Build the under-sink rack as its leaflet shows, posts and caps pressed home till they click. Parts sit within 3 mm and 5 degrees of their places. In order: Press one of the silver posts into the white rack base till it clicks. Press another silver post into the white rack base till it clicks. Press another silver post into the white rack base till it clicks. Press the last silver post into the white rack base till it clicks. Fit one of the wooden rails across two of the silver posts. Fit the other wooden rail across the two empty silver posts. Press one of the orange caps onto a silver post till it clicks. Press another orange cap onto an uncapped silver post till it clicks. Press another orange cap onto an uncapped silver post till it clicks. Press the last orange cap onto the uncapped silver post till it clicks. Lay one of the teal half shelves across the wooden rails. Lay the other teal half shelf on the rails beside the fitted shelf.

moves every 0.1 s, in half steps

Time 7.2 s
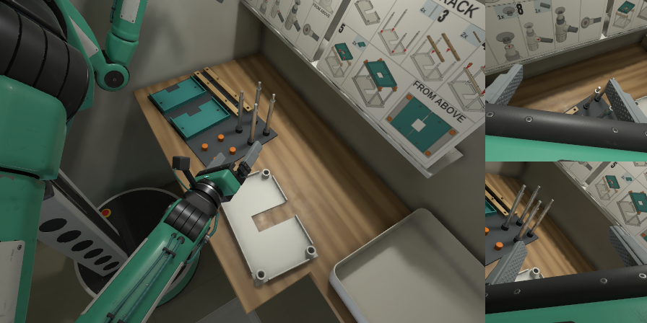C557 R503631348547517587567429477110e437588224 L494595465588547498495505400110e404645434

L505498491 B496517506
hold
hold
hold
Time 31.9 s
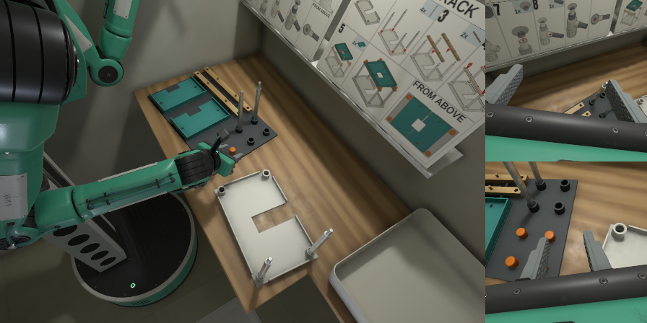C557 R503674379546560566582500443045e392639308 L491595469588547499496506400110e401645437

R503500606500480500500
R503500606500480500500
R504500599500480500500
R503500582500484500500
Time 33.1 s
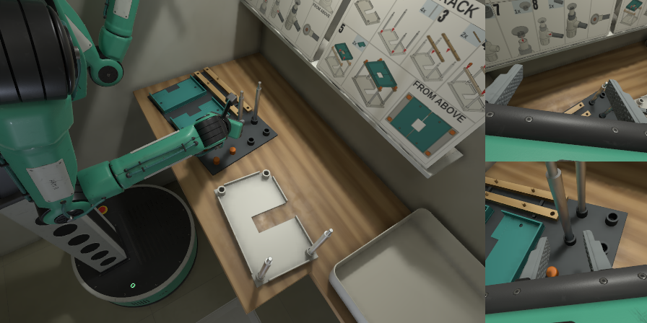C557 R504674409532560573592500460045e406645323 L491595469588547499496506400110e401645437

R514526531e548514485
R520534541e547514503
R521536543e537508525
R518532540e529504531
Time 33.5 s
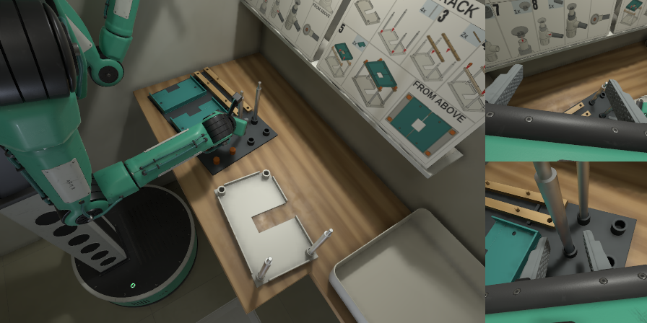C557 R509682418532560573592500460045e414648324 L491595469588547499496506400110e401645437

R513526534e523502527
R505514517e514502516
Re505502507
R499498498
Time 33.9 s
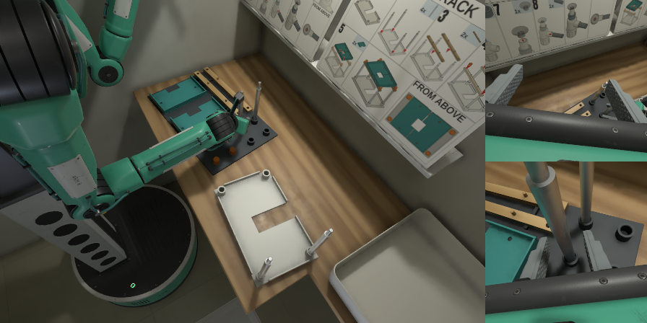C557 R510685422532560573592500460045e417648327 L491595469588547499496506400110e401645437

R499498498501500502460
R498498501501500502460
R497498499500500500466
hold
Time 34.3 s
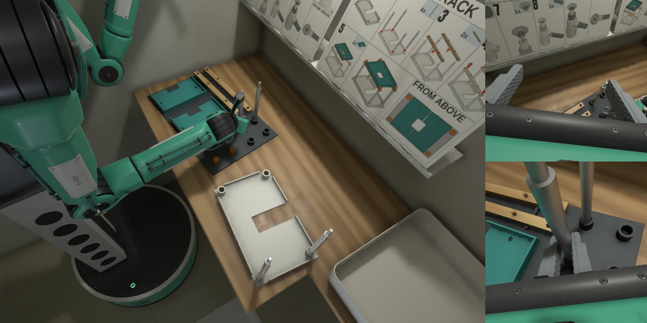C557 R510685422532560573592500460015e417648327 L491595469588547499496506400110e401645437

R499498498
hold
R499486498
R499466498
R497452499
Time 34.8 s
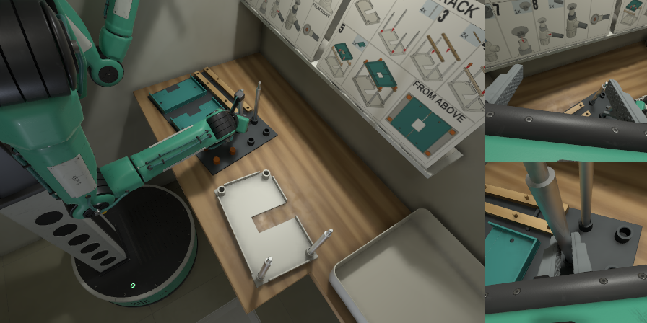C557 R510682422532560573592500460015e417648328 L491595469588547499496506400110e401645437

R497450499e504500500
R499462498e511502491
R499480498
hold
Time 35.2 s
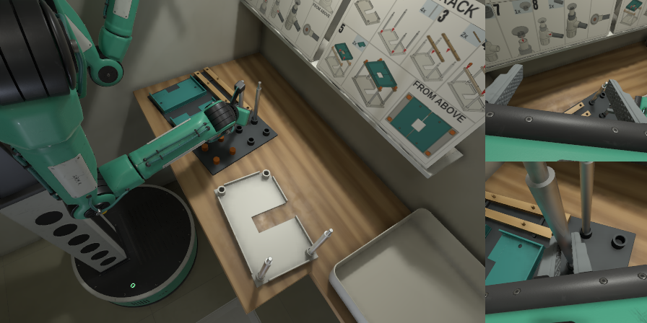C557 R510674422532560573592500460015e417648327 L491595469588547499496506400110e401645437

hold
hold
R502498471502504499500
R507498440502508499500
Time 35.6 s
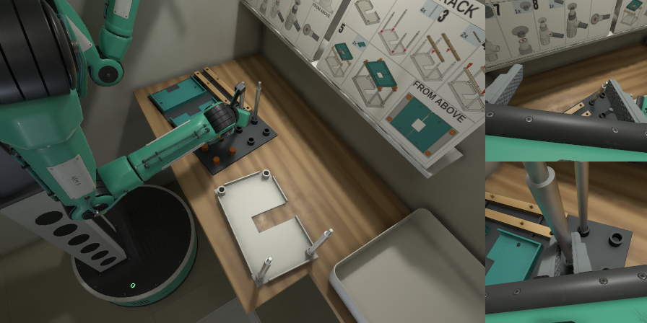C557 R510674418533560573591500458015e417648326 L491595469588547499496506400110e401645437

R509498411500510500500
R513496396500512500500e482496438
R514498389500514500500e480494430
R514500387500516500500e477490434
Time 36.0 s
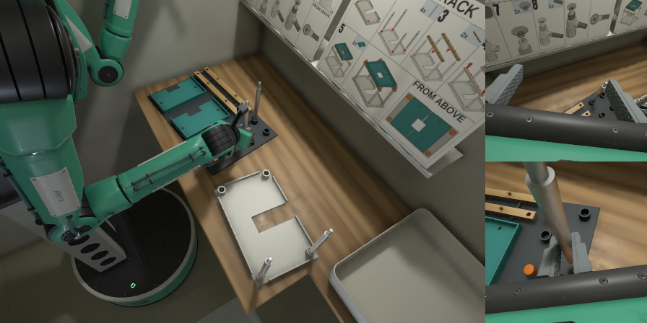C557 R513674397540560569587500450015e412647314 L491595468588547499496506400110e401645437

R512498388500514500500
R512498394500514500500
R511498410500512500500
R508498433499510498500
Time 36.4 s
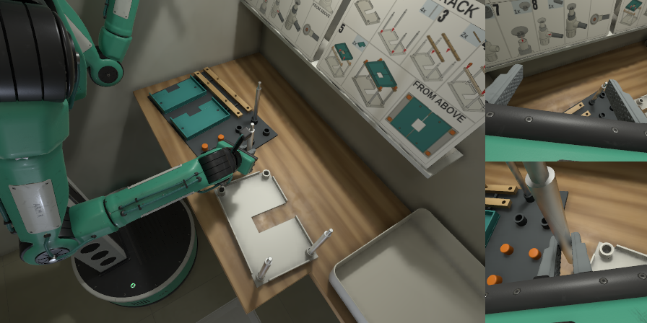C557 R516674376546560566582501442015e407644302 L491595468588547499496506400110e401645437

R504500463
hold
R499498498
hold
R502498499
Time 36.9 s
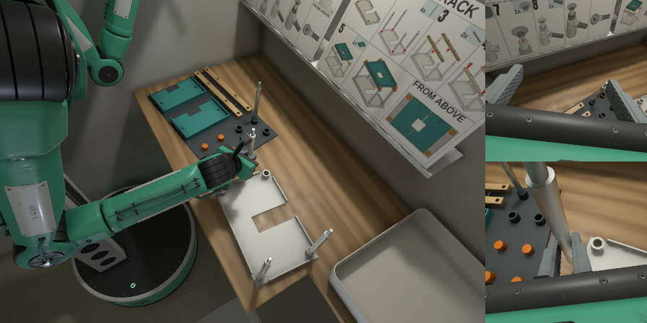C557 R516674373547560565581500441015e406643299 L491595469588547499496506400110e401645437

R516502497
R535504495e541510495
R552508495
R559508494
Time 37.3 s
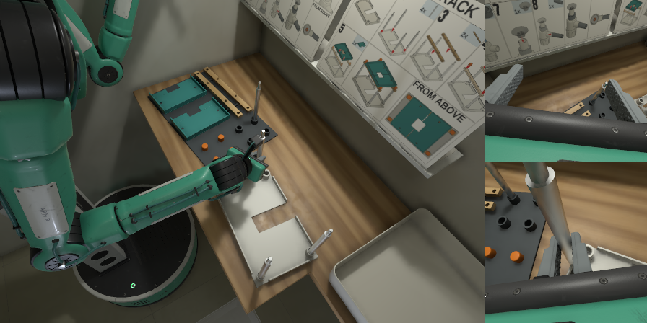C557 R525676373547560565581500441015e413645299 L491595468588547499496506400110e401645437

R551508493
R539506494
R521508497
R506512499
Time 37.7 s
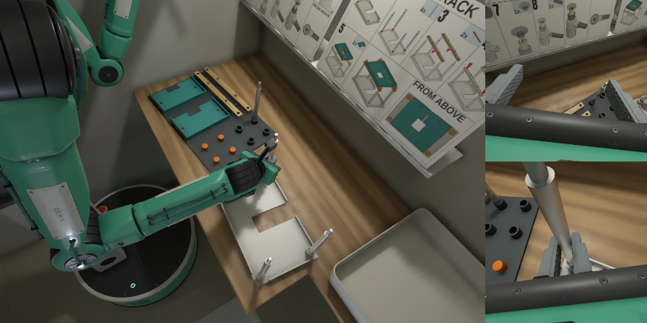C557 R532678372547560565581500441015e421647299 L491595468588547499496506400110e401645437

R497518499
R497520499
R497528499
R500538500500500500500
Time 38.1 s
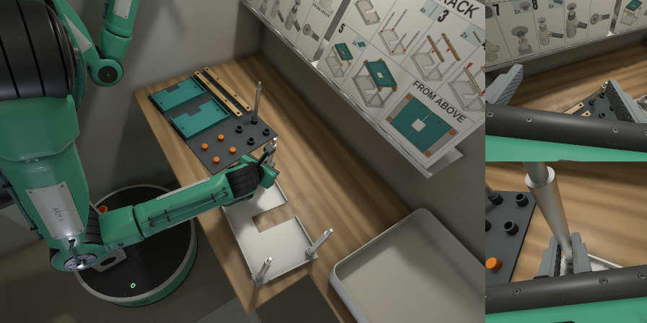C557 R532684372547560565581500441015e421647299 L491595468588547499496506400110e401645437

R500536500
R498532501
R499532498
hold
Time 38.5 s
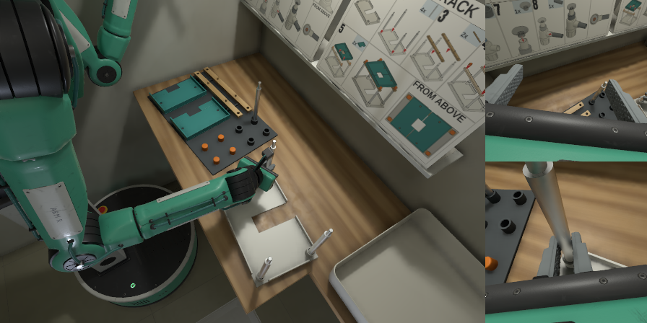C557 R532686372548558566581500441016e422647299 L490594469588547499496506400110e401645437

hold
hold
R497508499
R497494499e503502501
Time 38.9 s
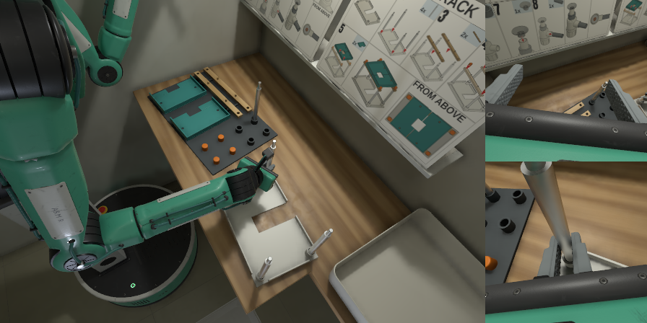C557 R532686372548559566581500441015e422647299 L491595469588547499496506400110e401645437

R497492499
R497490499
hold
hold
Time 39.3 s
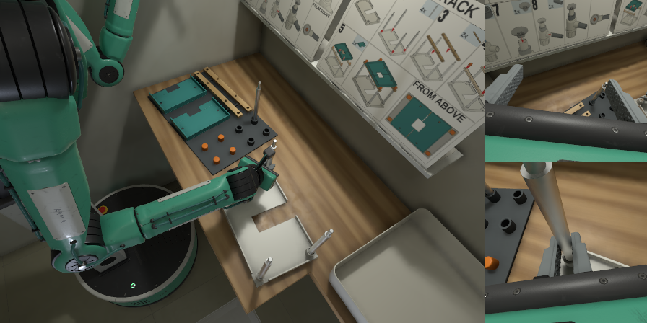C557 R532686372547560565581501441015e422647298 L491594468588547499496506400110e401645437

hold
hold
R500502500
R500506500498500501530
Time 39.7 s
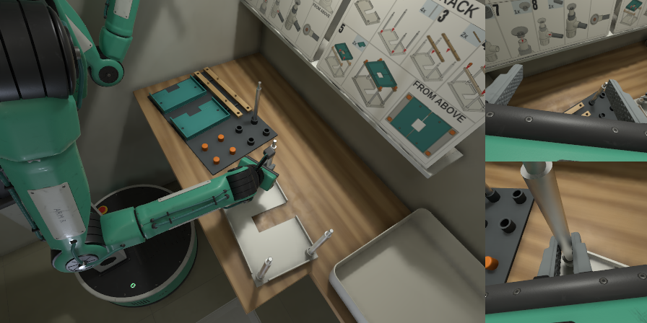C557 R532686372547560565581501441015e422647298 L491595468588547499496506400110e401645437

R497504499
hold
hold
hold
hold
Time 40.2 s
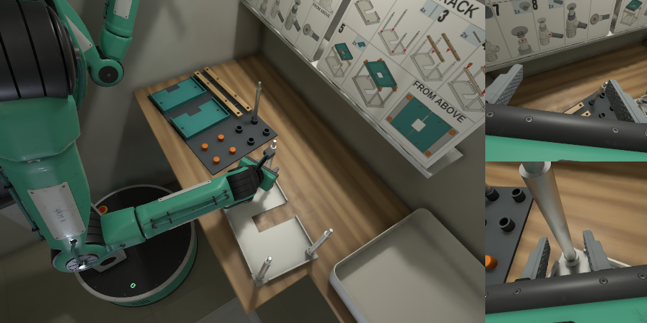C557 R532687372547560565581501441045e422647299 L491595468588547499496506400110e401645437

R486484484
R471468469
R449458459499498498500
R433458466499496498500
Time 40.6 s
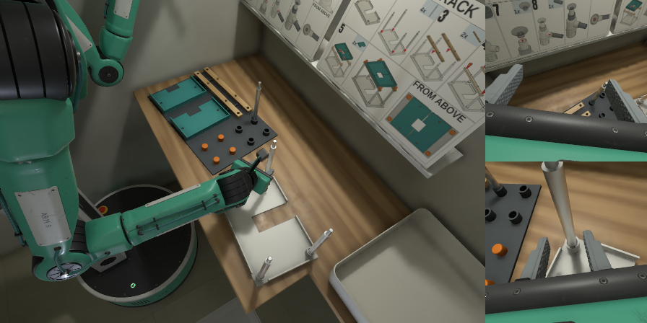C557 R525680365546560565581500442045e416645294 L491595468588547499496506400110e401645437

R432472508502494499500e451482487
R444486557502492499500e470496522
R463492590500492500500e489510551
R479492601500492500500
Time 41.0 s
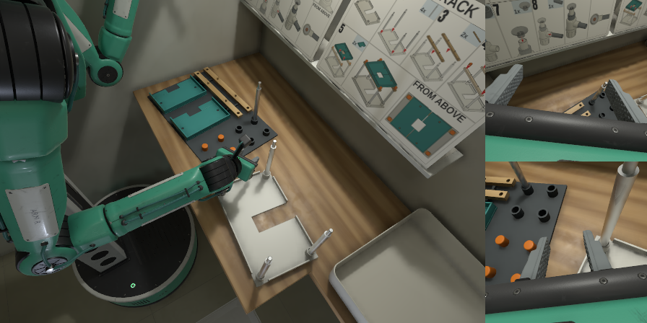C557 R515677378543560567584500446045e408643297 L491595469588547500496506400110e401645437

R491492604502492499500
R499494603502492499500
R505492601500492500500
R509492601500490500500
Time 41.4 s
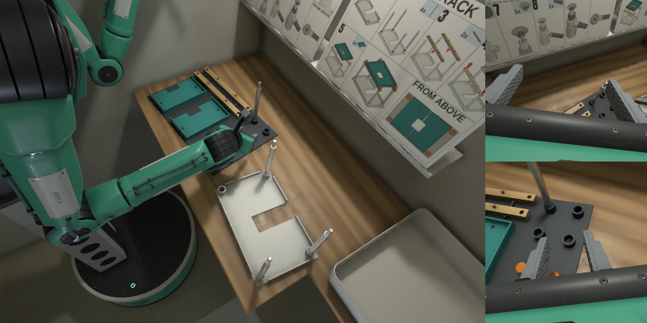C557 R515676399539559570587500451045e413647312 L491595468588547500496506400110e401645437

R513492599502490499500e546514565
R515492594502492499500e546510560
R514494577500494500500
R512494556500496500500
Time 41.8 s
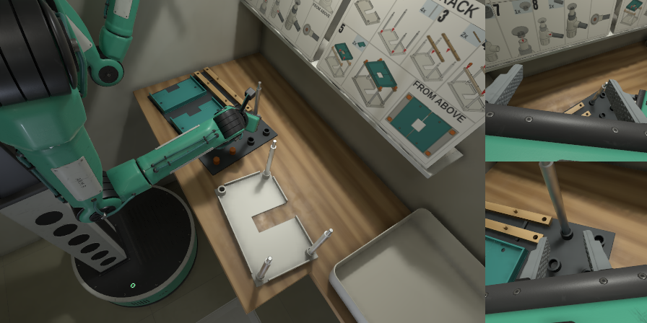C557 R518675418536559573590500456045e421649325 L491595469588547499496506400110e401645437

R506496528
R500496509
R497498499
hold
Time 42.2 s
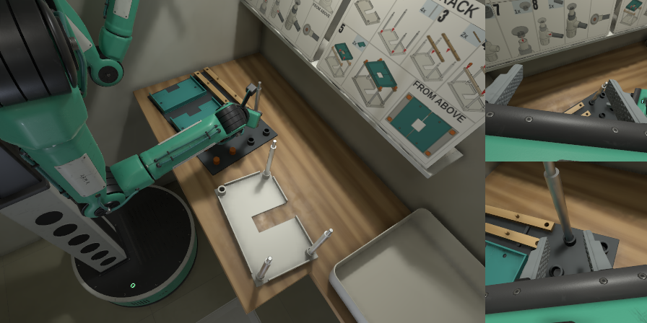C557 R519674420535559573590500456045e423649329 L491595469588547499496506400110e401645437

R500500500
R506512515
R514524531
R519534542
